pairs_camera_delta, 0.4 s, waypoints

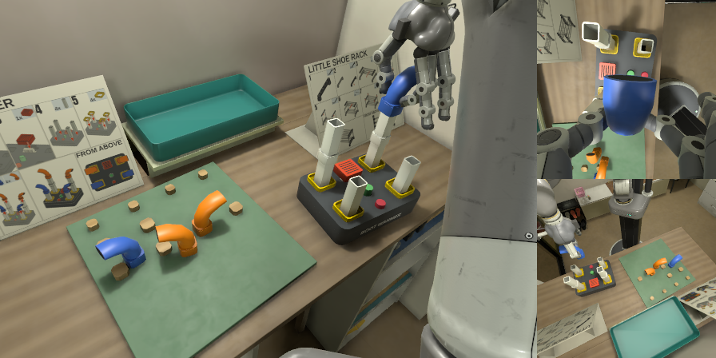R 266 -181 717, -7 71 70, 54 62 -57, 31, tips 0 -29 175, 30 98 176, 0 25 177, -30 104 173. Camera 706, 8 -72 -69

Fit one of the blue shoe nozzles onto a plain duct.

position x=+77 y=+28 z=+39 rotation rx=+0.0 ry=+0.9 rz=+0.8 grip=-15 thumb thumb_x=+0 thumb_y=+15 thumb_z=-5 index index_x=+0 index_y=+0 index_z=+0 middle middle_x=+0 middle_y=-22 middle_z=-8 ring ring_x=+0 ring_y=+0 ring_z=+0
